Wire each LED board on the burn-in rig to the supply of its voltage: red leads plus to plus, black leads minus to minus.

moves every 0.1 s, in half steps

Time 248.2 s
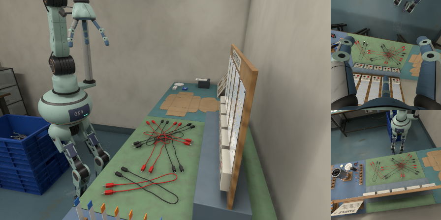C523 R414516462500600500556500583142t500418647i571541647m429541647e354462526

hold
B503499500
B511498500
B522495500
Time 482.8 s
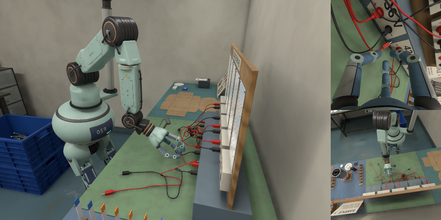C523 R511625417581554478502459409022t500481647i517510647m483509647e455505436

hold
hold
R524506492499500502500
R547514483
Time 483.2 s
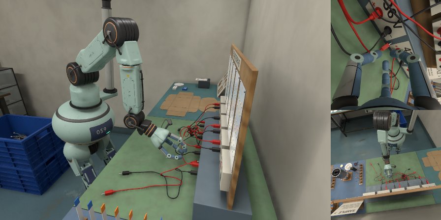C523 R515626416581554478503459409022t500481647i517510647m483509647e455505436

R551524483
R542528486
R531526490
R524518494
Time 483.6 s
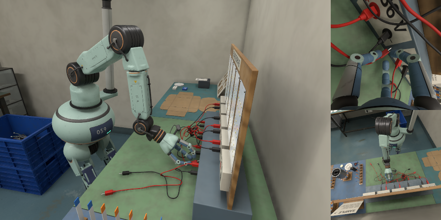C523 R523632414581555478503459409022t500481647i517510647m483509647e460511436

R517514496
R512510496t500505500i495497500m505498500
R510508497
R507506498t500499500i495497500m505497500
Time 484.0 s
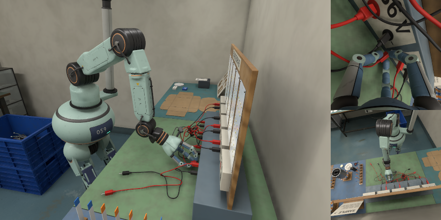C523 R526634413581554478503459409016t500484647i513508647m486509647e461514436

Rt500500499m501499499
Rt500506498i493496497m506496497
Rt500511496i489494493m511493493
Rt500509497i491495494m510494495
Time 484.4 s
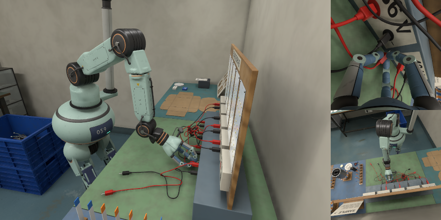C523 R526634413581555478503459409009t500486646i508505645m489508646e461514436

Rt500508496i493496495m510493494
R500502500i493496496
R496502500501502503500t500509496
R489504500502504507500
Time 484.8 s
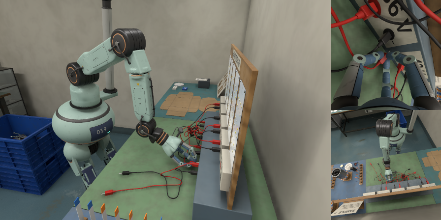C523 R525635413580556478502460408008t500486646i508505645m489508646e461514436

R487506501504504508500
R486510503504504508500
R489510502502506507500
R490508503502504507500
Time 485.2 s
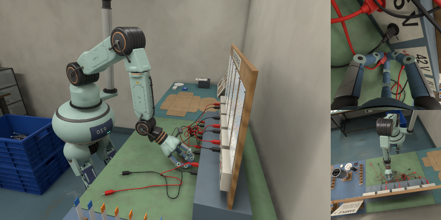C523 R523636413576560476501461408008t500487646i508505645m490509645e461513437

R491506501
R494504500501502503500t500509496i491494494m510491494
R496498500t500510495i490493493m511490493
R496490500
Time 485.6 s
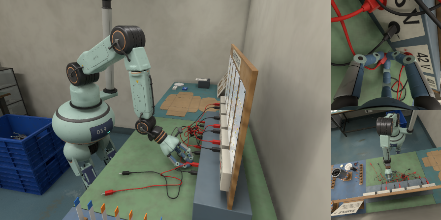C523 R521636414575562476501462407008t500487646i508505645m490509645e461512437

R493478502
R493472502
R496482500
hold
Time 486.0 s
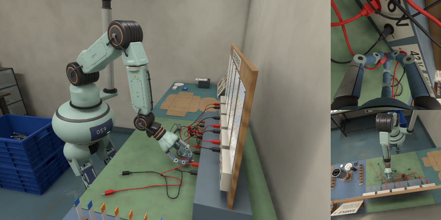C523 R520632414575562476501462407008t500487646i508505645m490509645e459507438

R500500500
hold
R500498500500502500500t500512494i487492491m514489491
R497496503500514500500t500520489i478487483m523484483
R492494505500528500500t500523485i474485478m527481478
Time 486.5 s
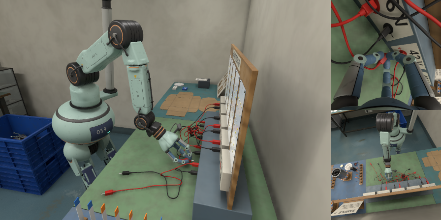C523 R520631414574562472497462407007t500487646i508505645m491508645e459507440

R485490505499534502500
R479488505499534502500
R474486505500536500500m525481479
R471484504499536502500t500522486i475485478
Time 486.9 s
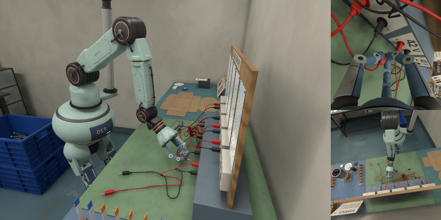C523 R515629414564562455473463411006t500488645i507505645m492509645e462504448

R468480499501536503500
R466480494502536501500
R466482487500536500500
R470482482499536502500
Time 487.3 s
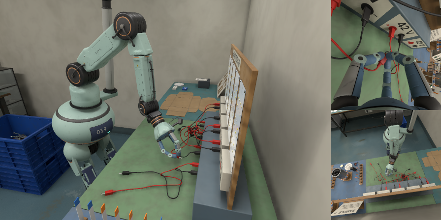C523 R507625412549563440451463421006t500488645i507504645m492509645e461499453

R475484476499536502500
R477486470499536502500
R481488465501536503500m524479479
R488490463502534501500
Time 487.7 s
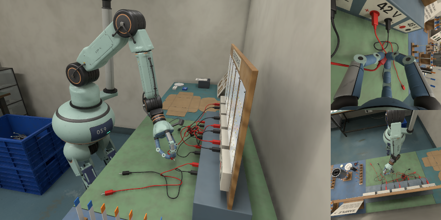C523 R502622406531564430432463437006t500488645i507504645m492509645e461497455

R491494462500534500500
R493494461499536502500
R499496463499536502500
R499496468500534500500
